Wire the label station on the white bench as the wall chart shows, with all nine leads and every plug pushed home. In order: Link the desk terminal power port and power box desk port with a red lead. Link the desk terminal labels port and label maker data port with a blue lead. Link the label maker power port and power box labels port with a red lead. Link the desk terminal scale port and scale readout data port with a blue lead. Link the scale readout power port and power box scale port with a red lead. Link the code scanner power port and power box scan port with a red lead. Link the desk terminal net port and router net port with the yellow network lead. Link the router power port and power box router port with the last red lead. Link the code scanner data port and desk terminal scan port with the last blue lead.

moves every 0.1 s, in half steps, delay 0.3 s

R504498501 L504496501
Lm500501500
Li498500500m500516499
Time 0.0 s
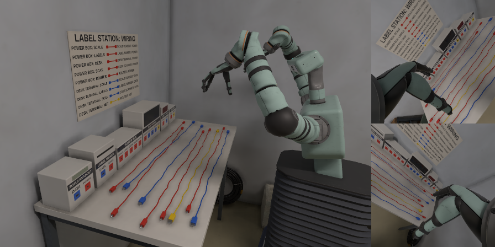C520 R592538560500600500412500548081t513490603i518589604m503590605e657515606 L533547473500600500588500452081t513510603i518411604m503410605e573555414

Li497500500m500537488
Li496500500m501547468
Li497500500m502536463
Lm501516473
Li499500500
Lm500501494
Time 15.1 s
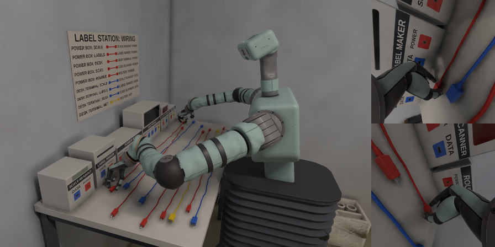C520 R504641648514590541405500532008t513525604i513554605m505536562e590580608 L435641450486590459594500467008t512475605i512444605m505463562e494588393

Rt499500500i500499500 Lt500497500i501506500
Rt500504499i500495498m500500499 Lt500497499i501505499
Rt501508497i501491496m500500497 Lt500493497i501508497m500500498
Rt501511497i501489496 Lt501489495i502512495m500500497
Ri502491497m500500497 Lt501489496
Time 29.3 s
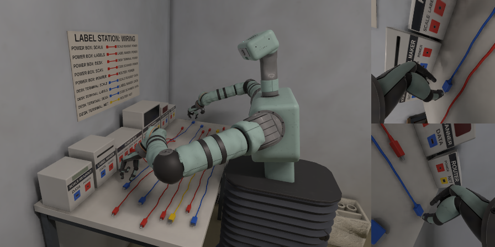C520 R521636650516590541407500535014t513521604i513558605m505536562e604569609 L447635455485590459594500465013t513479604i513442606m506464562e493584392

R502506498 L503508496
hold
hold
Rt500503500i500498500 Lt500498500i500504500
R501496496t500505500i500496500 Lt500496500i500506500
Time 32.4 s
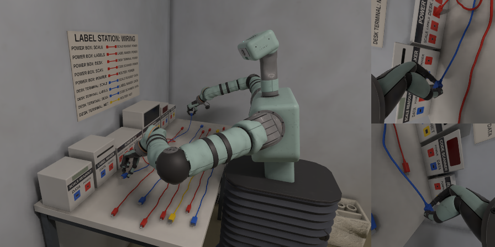C520 R517622642498590544400500495005t513527604i513552605m506537553e608558608 L447627455470590468574500433006t513475604i513449606m506463556e497576382

R467482437500462500500 L501470496500534498500t500493498i501506498
R462490430498464500500e479514504 L499472496500534500500i501508497
R459494425498464500500e475522505 L496474497502536500500t500496499i501505498
R458494423500462502500 L493480497502536498500
R458496423500462502500 L489486496500534500500t500494499i501506499
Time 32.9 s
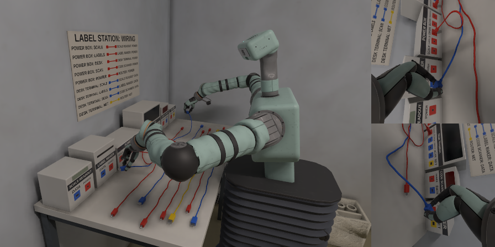C520 R508617627484590540408501461005t513527604i513552605m506537553e606558609 L446619455462590478549500413006t513475604i513449605m506463555e501570376

R456496420500462500500 L486492497500534500500t500493498i501507498
R455500416500462500500 L486498497500534500500t500492498i501508498
R453502414498464500500 L488502498500534500500t500491498i501510497m500500499
R451504413498464500500 L491506496500536500500t501490497i502511496e495504507
R450508411500464502500 L491508496500536500500m500500498
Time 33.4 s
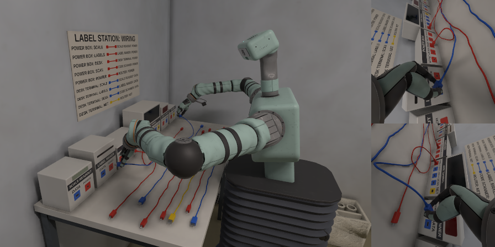C520 R495617605470590532428500431005t513527604i513552605m506537553e596567610 L443617455458590492518500402006t513474604i513449606m506463555e502567374

R450510411500464502500 L491508496500534500500
R452510412500466500500 L492512499502534500500
R450512411500466500500 L490514498502534502500
R452524428500470500500 L486526499500528502500
R457546457500480500500 L479548504500518500500
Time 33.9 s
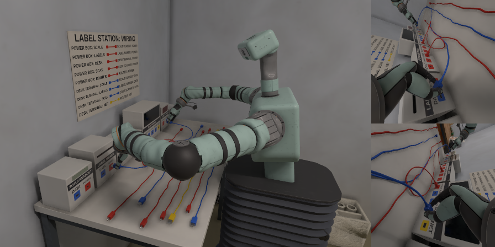C520 R481620581461590520455500411005t513527604i513552605m506537553e578578606 L440620455458590507485500401006t514474604i513450605m506463553e501570376

R463550483500492502500 L474552509500510500500
R467534500500498502500e464520477 L473530511
R478514508 L482510507
L493500503
R502496500 Lt500493498i501507498
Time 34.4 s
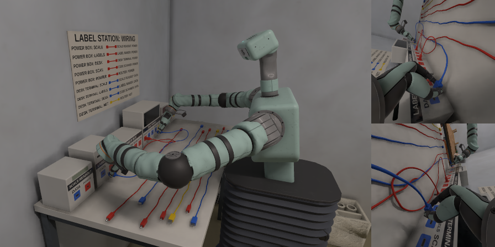C520 R469630570459590513470500405005t513527604i513552605m506537553e564587598 L433631457459590514470501405006t514474604i513450605m506463553e497580383

Lt499496499i500504499m500500501
Lm500500502
Lm500500503
L502496500
R504496503
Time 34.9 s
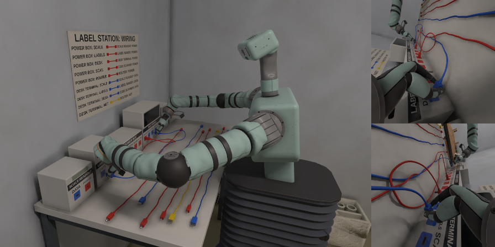C520 R468631571459590513470500405005t513527604i513552605m506537553e563587598 L432631457459590513470500405006t513475604i513449606m506463553e496581384

R504496503 L502496500
hold
hold
hold
hold
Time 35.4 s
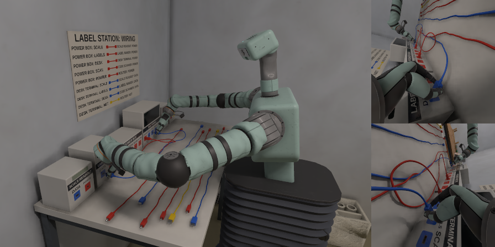C520 R468631571459590513470500405005t513527604i513552605m506537553e563587598 L432631457459590513470500405006t513475604i513449606m506463555e496581384

hold
hold
hold
hold
hold
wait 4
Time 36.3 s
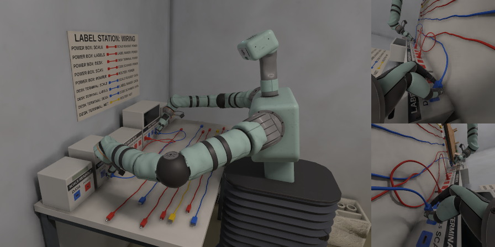C520 R468631571459590513470500405005t513527604i513552605m506537553e563587598 L432631457459590513470500405006t513475604i513449606m506463556e496581384

hold
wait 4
L502496500500502498500
R500498500500500502500 L500496500499502496500
R500498500499502504500 L500496502499502496500
R500498502 L500496502499502496500
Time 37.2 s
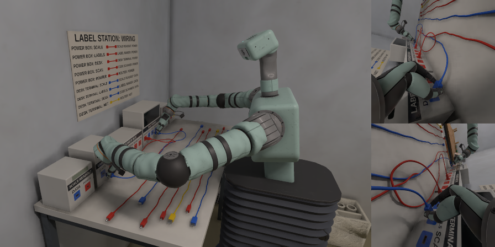C520 R468631571459590513470500405005t513527604i513552605m506537553e563587598 L432631457459590513470500405006t513475604i513449606m506463556e496581385

L500496500499502496500
R500496500500500502500 L500496500499504496500
R498496500 L500496500499504496500
R498498500500502502500 L500496500499502496500
R498498502 L500496500499502496500
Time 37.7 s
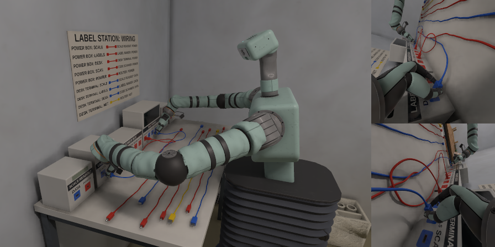C520 R467631572457589513469499405005t513527604i513552605m506537553e563588598 L431631458464592513468501405006t513475604i513449606m506463556e495581388

R498496502 L500496500499502496500
R498496502 L498496502499502496500
R498496500 L495498503
R496496499 L491498502
R496498501 L491496502
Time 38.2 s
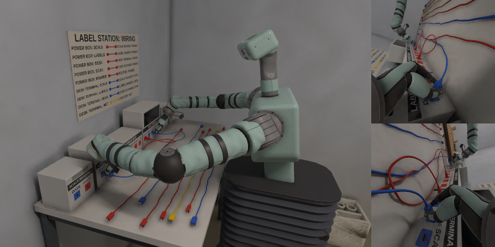C520 R466631572456589513468498405005t513527604i513552605m506537553e562588597 L430631458468594513465501406006t513475604i513449606m506463556e493581391

Lt500495499i501506499
L498498500500500500500t499494498i501507498
Lt499493498i501508498m500500499
Lt499492498i502509497
Rt500513496i502487496 Lt499488496i502513495
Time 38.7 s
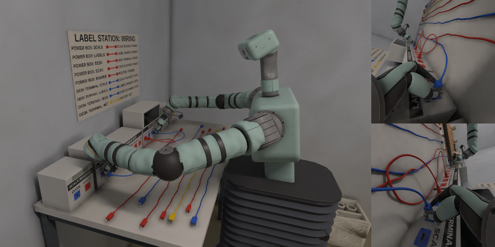C520 R465631572456589513468498405005t514527604i513552605m506537553e561588597 L429631458469594513465501406006t514475604i513449606m506463556e492581393

R498498502502496502500t501523491i504477490 L498498500500502502500t500478491i504523489
R497500504503494505500t503531484i506470483 L496498499502506502500t502468484i506531482
R497500506503494505500i506470483 L494498499502506502500m499500499
R495500505502494502500t502531484i506469483 L494500499502506500500i506531482
R495500507502494502500 L494500501502506500500m500500498
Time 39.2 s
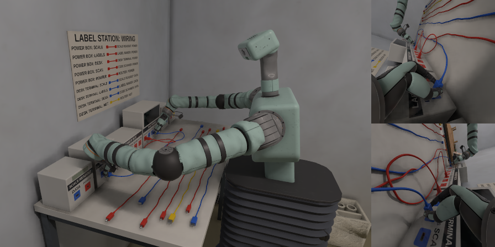C520 R465631572455588513470499405004t514528604i513551605m506537553e561589596 L428631458469594514463501407005t514474604i514450605m506463555e492582394

R493500507502494502500 L492500500502506502500
R491500506502496502500 L490498500
R488500508500496502500 L487500502500504500500
R486500510 L485500505
R482502509 L480500507
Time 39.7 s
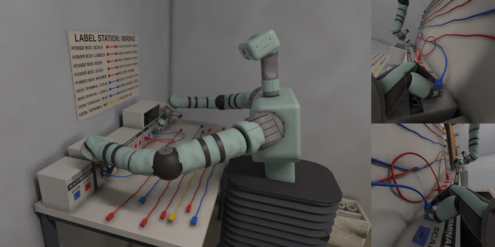C520 R464631573452587512476500403003t515529604i514552605m506537553e560590595 L427631458469593517458503409004t515473604i514450605m506463553e491583396

L485500503500500502500
R491500506502500500500 Lt500471486i506533481
hold
hold
R497500504t500516494i502482493 L498500500t499485494i502518492
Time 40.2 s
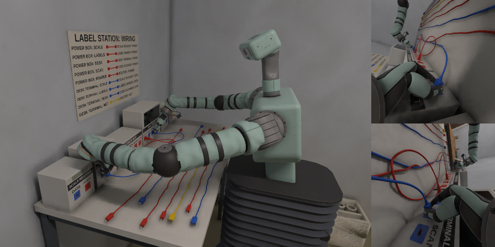C520 R463631573452587510478499402003t516530603i514553605m506537553e558590594 L426631459469593518456502410003t517471603i514449606m506463553e490583400

R504500499t499500500i500499500 L504500499t499500500i500501500
Rt500499500i500501500 Lt500501500i501499500
R502496500t500499500i500501500 L504494499i501500500
R509478498500506500500t500499500i500502500 L513474496500496500500i500500499e501482482
R520458493500512500500t500500499i501500500 L524450492500492500500t500500499
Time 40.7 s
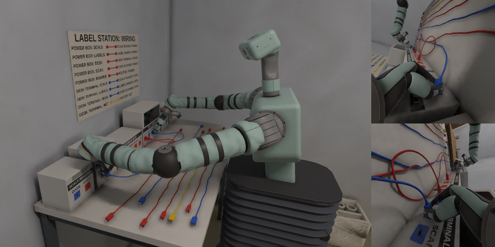C520 R463631573452587511478500402005t516528604i513554606m506537553e559590595 L426631459469593518456502410005t517473604i513448606m506463553e491583398

R526452491498522500500t500496500i501503500 L539430485500484502500t500503500i500496500
R527456489498530500500t499495500i500502500m500499503 L551426477500474502500t498503500m500501504
R527460489498534500500t498495501i499501500m500500505 L547444464500468500500t497503501i500497500m500501506
R524464490498536500500t498498501i499499500m500500505 L535466454500464500500t496502501m500501506
R523468494498538500500t498499501m500500505 L520484447500464500500i499500500m500500505
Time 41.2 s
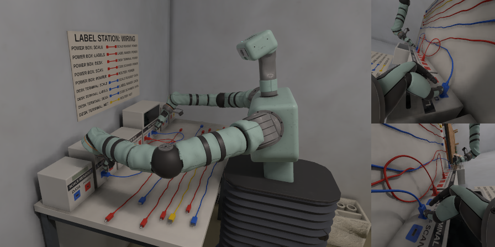C520 R467624572454587517466500406009t516526604i514557606m506537553e565584600 L432620456466593514465501406008t517475603i513445605m506463553e496574384

R524472501498538500500t498500500m500500502 L513494441500464500500m499500504
R528478513496536499500m500500502 L511496441500462502500m500500502
R532482526496536499500m500500502 L513498443498462502500t499500500i500501500m500500502
R533490541498538498500 L512498445498464502500m500499501
R534496549498538498500 L510500447498464502500
